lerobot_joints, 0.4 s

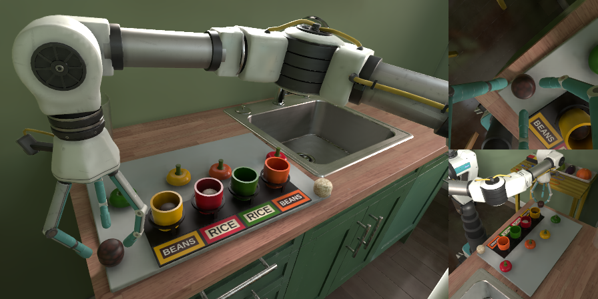R joints 99 -18 -87 66 -86 93 -30, 398 304 71, 0 0 -100, 41 -91 0, 54, tips 0 -33 199, 29 17 200, -29 17 200. Torso joints 323. Camera 54 297 444, 73 -43 -53, -48 -88 6
{"j1.pos": 99.2, "j2.pos": -17.9, "j3.pos": -86.8, "j4.pos": 65.9, "j5.pos": -85.7, "j6.pos": 93.4, "j7.pos": -30.2, "grip.pos": 31, "thumb_x.pos": 0.0, "thumb_y.pos": -33.4, "thumb_z.pos": 199.1, "index_x.pos": 28.7, "index_y.pos": 16.9, "index_z.pos": 199.6, "middle_x.pos": -28.5, "middle_y.pos": 17.3, "middle_z.pos": 199.8, "t1.pos": 322.7}

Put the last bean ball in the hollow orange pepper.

{"j1.pos": 96.8, "j2.pos": -17.8, "j3.pos": -88.9, "j4.pos": 66.6, "j5.pos": -87.2, "j6.pos": 91.3, "j7.pos": -29.8, "grip.pos": 31, "thumb_x.pos": 0.0, "thumb_y.pos": -33.4, "thumb_z.pos": 199.1, "index_x.pos": 28.9, "index_y.pos": 16.9, "index_z.pos": 199.6, "middle_x.pos": -28.7, "middle_y.pos": 17.2, "middle_z.pos": 199.7, "t1.pos": 322.7}
